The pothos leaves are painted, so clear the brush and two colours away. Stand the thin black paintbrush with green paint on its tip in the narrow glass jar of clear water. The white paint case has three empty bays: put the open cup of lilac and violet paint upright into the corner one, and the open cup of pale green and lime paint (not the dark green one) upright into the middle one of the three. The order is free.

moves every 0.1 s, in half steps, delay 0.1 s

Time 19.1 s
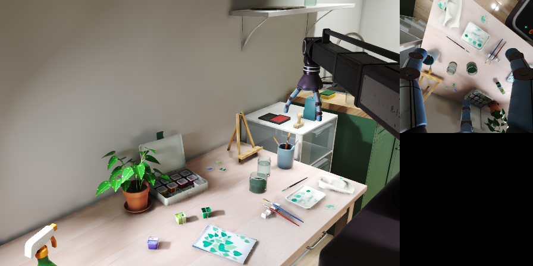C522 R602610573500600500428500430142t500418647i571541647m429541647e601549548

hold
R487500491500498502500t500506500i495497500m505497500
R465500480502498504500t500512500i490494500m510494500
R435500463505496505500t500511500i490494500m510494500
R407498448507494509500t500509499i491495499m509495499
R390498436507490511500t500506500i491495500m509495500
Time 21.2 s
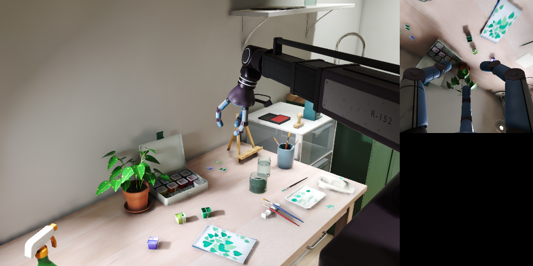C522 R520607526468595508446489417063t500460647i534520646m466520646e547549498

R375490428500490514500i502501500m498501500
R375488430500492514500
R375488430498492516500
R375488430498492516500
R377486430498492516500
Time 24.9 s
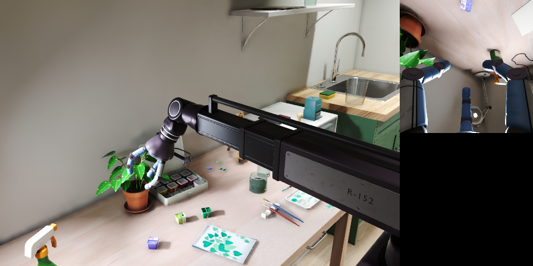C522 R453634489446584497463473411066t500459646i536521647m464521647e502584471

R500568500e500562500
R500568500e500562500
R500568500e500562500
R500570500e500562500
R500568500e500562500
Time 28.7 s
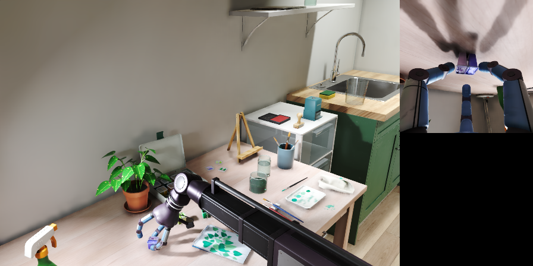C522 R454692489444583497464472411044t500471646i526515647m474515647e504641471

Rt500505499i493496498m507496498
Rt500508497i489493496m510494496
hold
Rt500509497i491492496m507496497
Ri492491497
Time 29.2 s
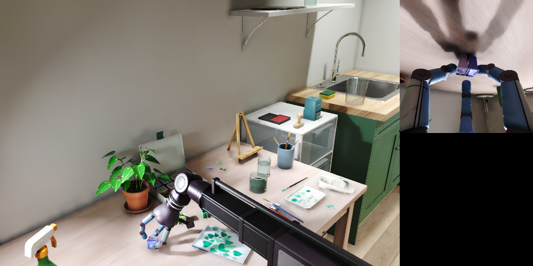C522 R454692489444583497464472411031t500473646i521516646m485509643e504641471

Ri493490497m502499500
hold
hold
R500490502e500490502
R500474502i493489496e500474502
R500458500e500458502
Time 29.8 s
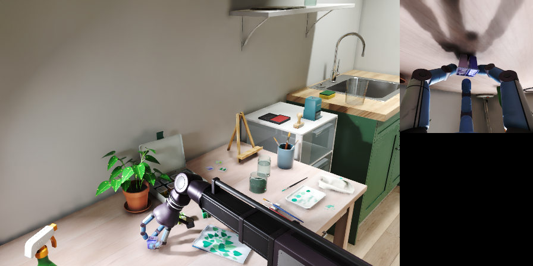C522 R454691489444583497464472411030t500473646i522516646m487508643e504639472

R500450500e500450500
R500456500e500458500
hold
Ri493488496
hold
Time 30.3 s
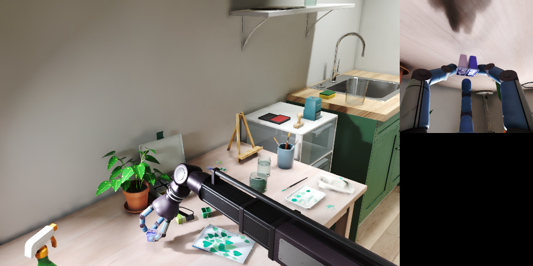C522 R454683489444583497464472411030t500473646i522515646m487508643e504632472

hold
R521500512498504500500t500508498i494489496m499501500
R545498527498510500500t500506498i496490497m497501501
R578498547496518502500i497491497m497502501
R598496565494524503500t500505499i496493498m497502502
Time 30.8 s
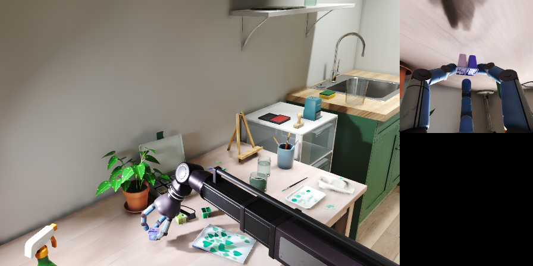C522 R458683491444583498461471412032t500472646i524513646m485508643e509632473

R606496582492528503500i496494498m497502501
R606496594492532503500i495495498
R595496606493534505500
R580496617493538505500t500505498i496495498m499501500
R557494628491540505500
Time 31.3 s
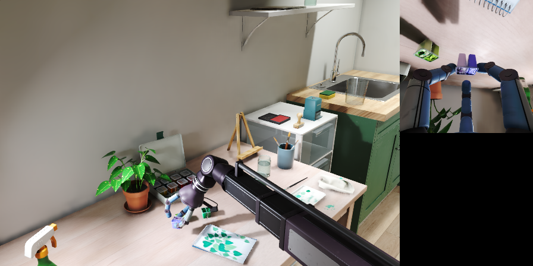C522 R479682511442581506444465425035t500472647i525514646m482511644e526632485

R534494637491542507500
R506494638491540507500
R482494637491540507500t500504499i496495499m499500501
R457494634493538507500
R438494628493534507500
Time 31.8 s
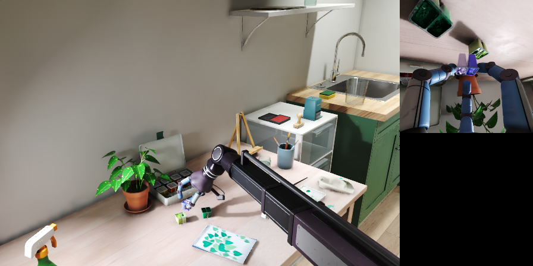C522 R481681536441579516429459443036t500472646i525514647m481511645e527632505

R425494617495532507500
R420494606495528507500
R428494587495522507500
R439496565497516506500
R460498539498510504500
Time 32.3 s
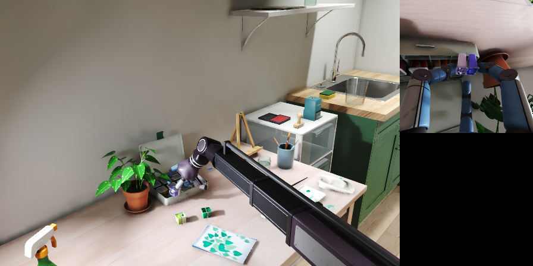C522 R466680559442578524421453461037t500472646i525514647m481511645e513632522

hold
R493498507
Ri495496498
hold
hold
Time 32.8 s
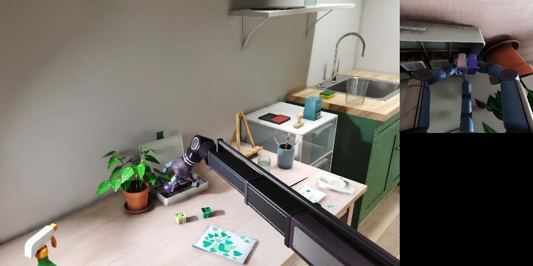C522 R463680561441577526421452463036t500472646i525514647m481511645e511632523

R500504500
R500518500e500516502
R500536500e500534502
R500550500e500550500
R500554500e500554500
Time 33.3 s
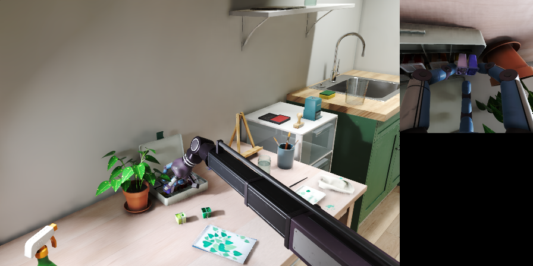C522 R463683561441577525421452463036t500472646i525514647m481511645e511637523

R500546500e500546500
hold
hold
hold
R500502500t500503499i498495499m499500500
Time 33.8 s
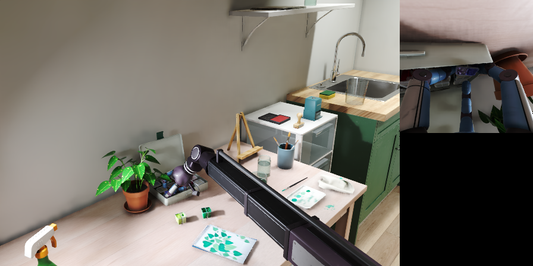C522 R463690561441577525421452463036t500472647i524515646m481511645e511642523

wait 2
Rt500503499i499496499
R500500502t500501500i500499500
R500500504t500499500i501500500
Rt500499500i501501500m499501500
Rt500498500i502501500m498501500
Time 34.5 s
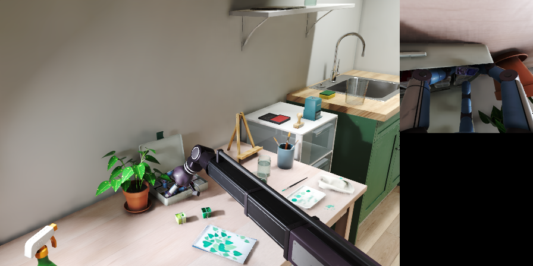C522 R463690561441577525421452463039t500470647i524516647m480511645e511642524

hold
hold
hold
Rt500501500i502501500
hold
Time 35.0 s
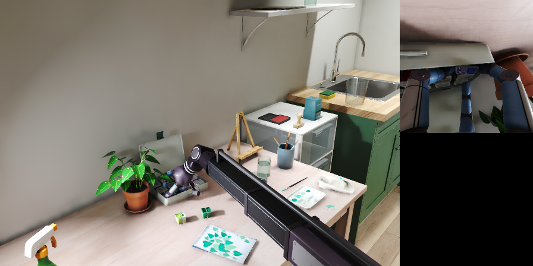C522 R463690562441577525421452463041t500469647i525516646m478512645e511642524

R500490500e500490500
R500474500e500474500
R500458500e500458500
R500448500m499501500e500448500
R500452500i500499500m497502501e500452500
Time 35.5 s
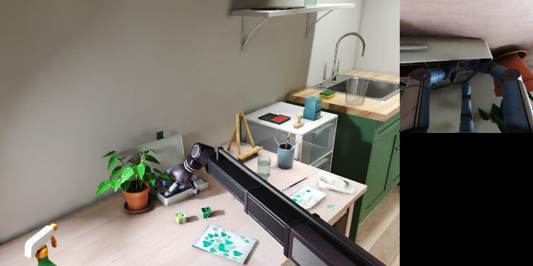C522 R463686562441577525421452463042t500470647i527517646m478512645e511637524

R500468500m496502501e500468500
Rm497502501
hold
hold
R518500486t500498500i501500500m498502500
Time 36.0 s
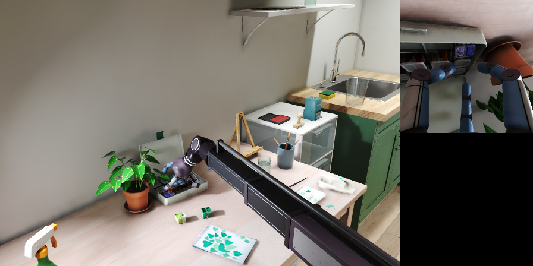C522 R463681562441577525421452463044t500470647i527516646m474515646e511633524

R539502469500502498500t500492500i506503500m493504500
R562506442499506494500t500489500i509505500m491506500
R573510419497512490500
R567516400498520484500
R553520389500530480500m498501500
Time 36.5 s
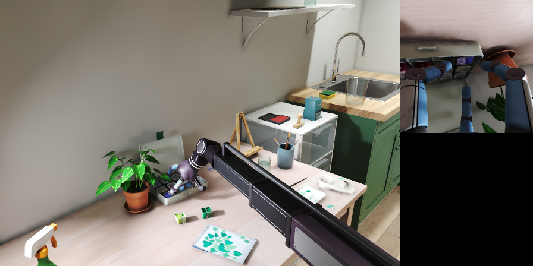C522 R474682551446580528417455468065t500459647i535520646m466520647e518633511

R531520390501536478500
R514516398506540479500
R499510407510540481500
R492504418512538482500
R488498433513532486500
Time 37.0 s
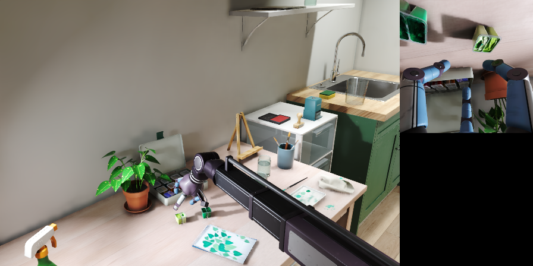C522 R478685533465584541406467487066t500459647i536521646m465521647e512633484

R488494451511526491500
R493494471507516495500
R494496485
hold
hold
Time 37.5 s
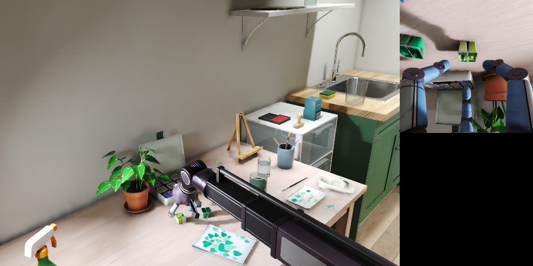C522 R477684525475583550404472498066t500459647i536521646m465521647e507633474

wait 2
R500500500
R500510500e500510500
R500524500e500524500
R500540500e500540500
R500544500e500546500
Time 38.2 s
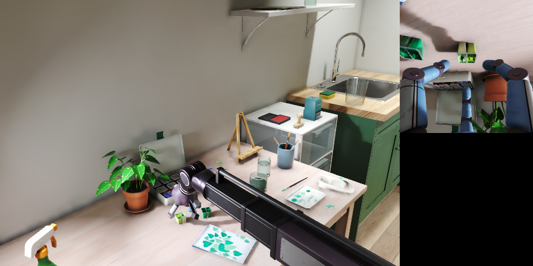C522 R477686525475583550404472499066t500459647i536521646m465521647e507636474

R500536500e502536498
hold
hold
hold
hold
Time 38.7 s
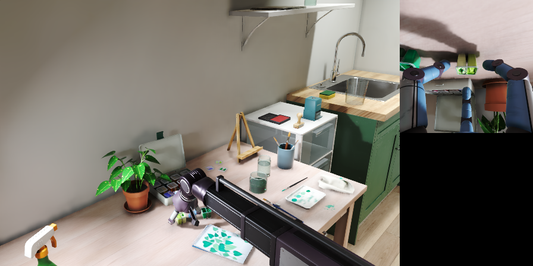C522 R477692525475583550404472499066t500459647i536521646m465521647e507641474

Rt500503500i498499500m502498500
Rt500509500i493496500m507496500
Rt500513500i490494500m510494500
Rt500513500i490494500m510494500
Rt500506500i491495500m506497500
Rt500504500i496498500m504497500
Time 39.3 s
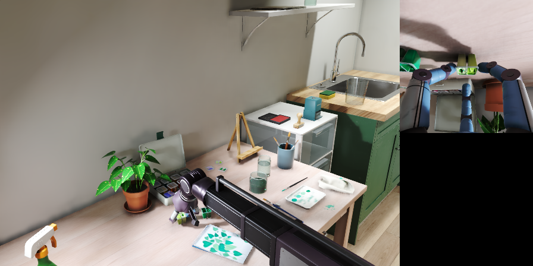C522 R477692525475583550404472499041t500473647i526515647m475514647e507641474

Rt500503499i499499499m502499499
Rt500507498i496496498m505497498
Rt500510496i491493496m509495496
Ri489492495m509495496
Rt500509496i488490495m507496497
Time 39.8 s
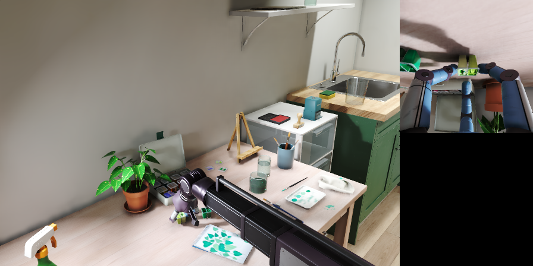C522 R477692525475583550404472499031t500476646i523517646m485509643e507641474

Rt500508497i490489496m503498499
hold
Ri492489496
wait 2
R500496500
R500482500i492488495e500484498
R500464500e502464498
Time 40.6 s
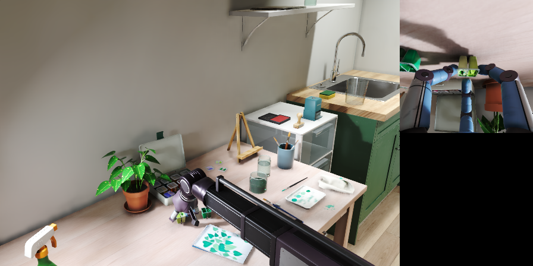C522 R477691525475583550404472499029t500476646i523517646m487507642e507640474

R500446500e502450496
R500438500e502442496
R500440500t500509497i493487496e500440500
R500452500e500452500
hold
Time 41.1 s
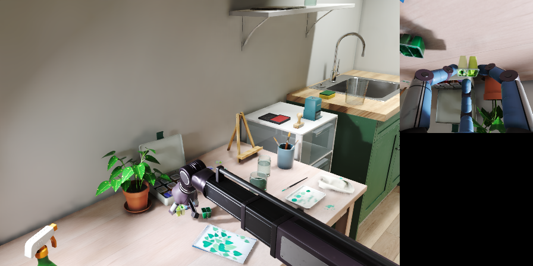C522 R477681525475583550404472499029t500475646i523516646m487507642e507629474

hold
hold
hold
R510500519498498502500
R521502540496494502500t500507498i494490497m498501502
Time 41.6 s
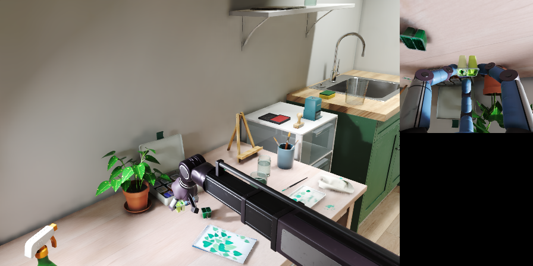C522 R477679525475583550404472498029t500475646i524515646m487507642e507628475

R530504571494488503500i495491497m497502502
R535504595493484505500t500506498i496492498m497502502
R529502611493480507500m497502501
R520500618493480509500t500506498i496493498
R502498621495478511500t500505498
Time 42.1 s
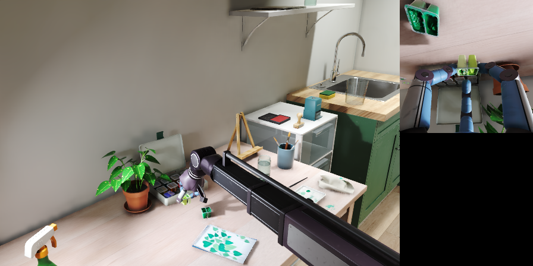C522 R482680542467584543406468490033t500474647i525515647m483510644e515628495

R488496620495478511500i495494498m499501500
R473492614497480512500
R464492605499482512500
R462490585501484510500
R463492565501488508500m499500500
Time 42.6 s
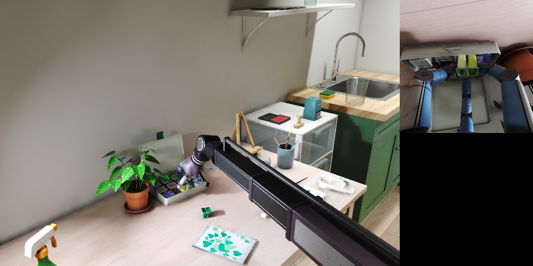C522 R477679564456582536410461478034t500474647i525515647m482511645e515628520

R474494539
Rt500505499
hold
hold
hold
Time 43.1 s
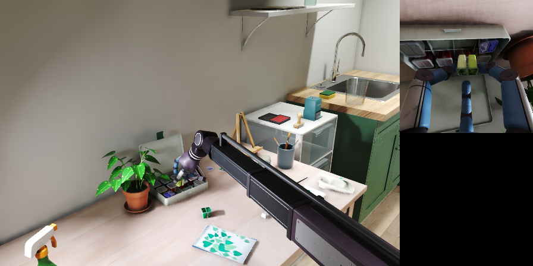C522 R474678569453581535412460475035t500474647i525515647m481511645e514628525

hold
R500510502e500510500
R500526500e500528500
R500546500e498544502
R500560500e498554502
R500562500e498560502
R500554500e502556500
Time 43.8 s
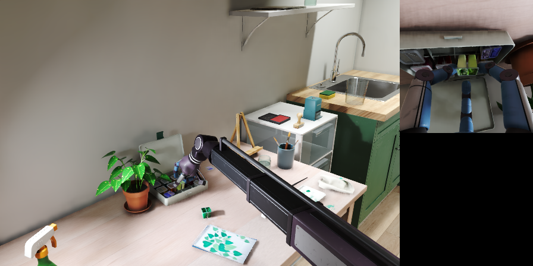C522 R474686569453581534412460475035t500474647i525515647m481511645e514636525

R500536500e502538500
hold
hold
hold
hold
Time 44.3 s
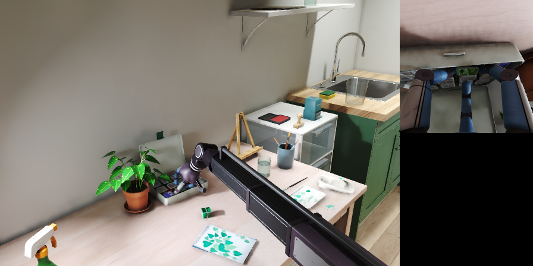C522 R474690569453581535412459475035t500474647i525515647m481511645e514640525

R500500502t500503499i497497499
Rt500501500i499499500
R502500504t500499500i501500500m499500500
Rt500498500i502500500m498501500
Rt500498500i502501500m497502500
Rt500497500i502501500m497502500
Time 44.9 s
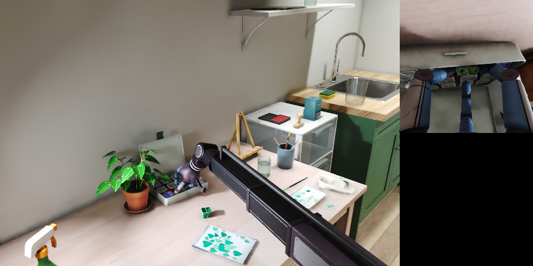C522 R474690569453581535412459475040t500472647i527516647m479512645e514640526

Ri502501500
hold
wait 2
R500496500i502500499
R500482500e500482500
R500464500e500464500
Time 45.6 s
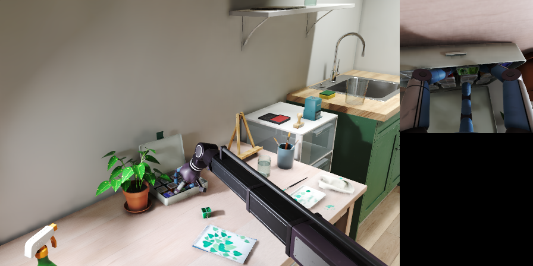C522 R474690570453581535412460475044t500470647i529517646m478513645e514640526

R500446500e502450498
R500438500t500499499i498500500m498501501e502442498
R500442500i497499500m497502501e500442500
R500458500m497502502e500458500
hold
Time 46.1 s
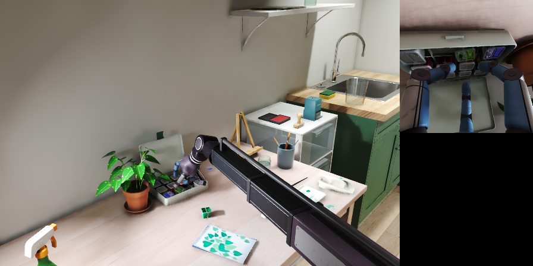C522 R474680569453581535412459475045t500469647i528516646m476514645e514629526

Rt500501500i499499501
Rm499501500
hold
Ri499500500
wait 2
Rt500497501i502501501m498501501
Rt500485504i513507503m487507504
Rt500469504i529516503m471516504
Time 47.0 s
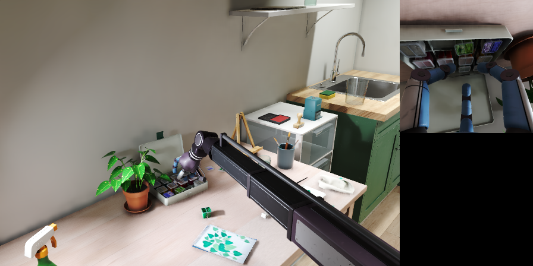C522 R474678569453581535412459475053t500465648i530517648m470517648e514628526

Rt500460501i538522500m462522500
Rt500466497i532519496m468519496
Rt500478495
Rt500488496
hold
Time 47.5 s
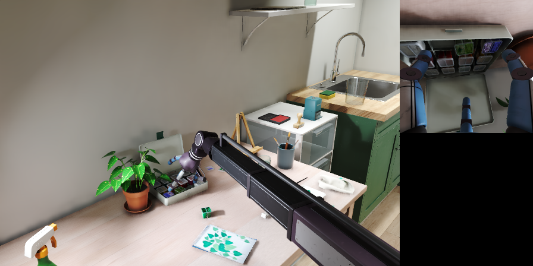C522 R474678569453581535412459475142t500420647i569540647m431540647e514628526

Rt500499500
hold
R511500493t500512500i495497500m504497500
R530500478500498500500t500513500i490494500m509494500
R558500459502498498500t500511500i490494500m510494500
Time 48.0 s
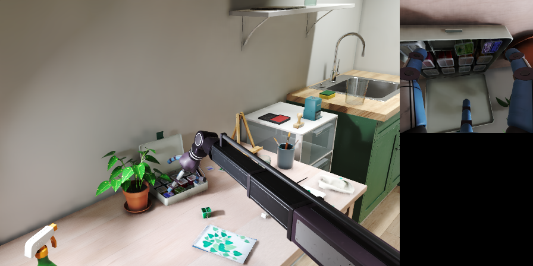C522 R475678569453581535412460475139t500424647i567539647m432539647e515628525

R588502441502496496500t500507500i490494500m509495500
R609504431503494492500t500506500i490494500m509495500
R620506426503492490500t500505500i490494500m509495500
R627508429505490487500t500505500i490494500m509495500
R631510434504488485500t500506500i490494500m509495500
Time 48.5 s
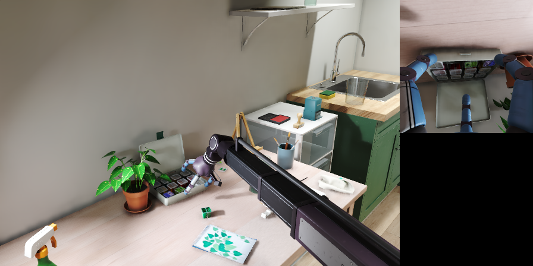C522 R493679557455582535411464471107t500436647i551530647m447530647e533628512

R634512442504486483500t500507500i490494500m509495500
R635514450504484481500t500508500i490494498m510495500
R638514458504482479500t500508500i490494494m510495498
R641516465503480477500t500509500i490494490m510494494
R642516477503478475500t500508500i489494488m510494489
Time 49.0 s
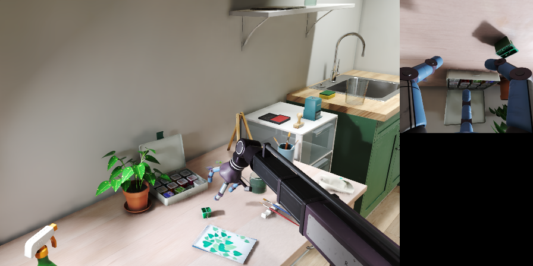C522 R520681547461586533411475461076t500448647i535520643m461523646e553628502

R644516489501476474500t500510497i490494492m510494488
R645516501501474474500t500511492i491495496m509494492
R645518513499472472500t500512489i492495499m509494496
R642518526499470472500t500511489i495497499m509495498
R639518538497468472500t500510493i495497499m506497499
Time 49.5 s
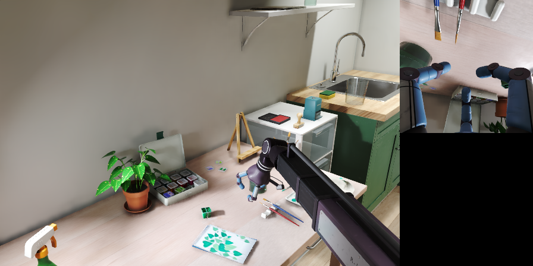C522 R549685546471592528417491446041t500465638i521512633m476513633e572628505

R635516551497468472500t500507497i496498500m505498500
R632514563495468472500t500506499m504498500
R625512574493466473500t500505500
R620512583491466475500t500505500
R615510591489466477500t500502499i499499499
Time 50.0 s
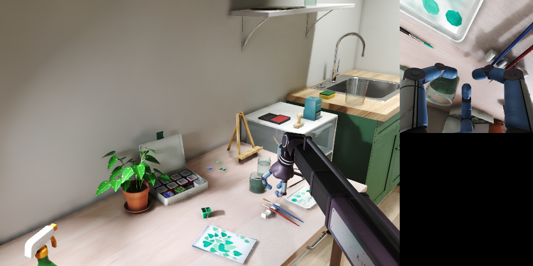C522 R576688557483597520430503428025t500476633i517510633m483510633e588628522

R610510598488468479500t500503499i496498498m503498498
R605508605488468479500t500502500i500500499m499500500
R599506609486468482500t500501500i499499499m501499499
R594504612486468484500t500502501i502501501m499501501
R588502613484470486500
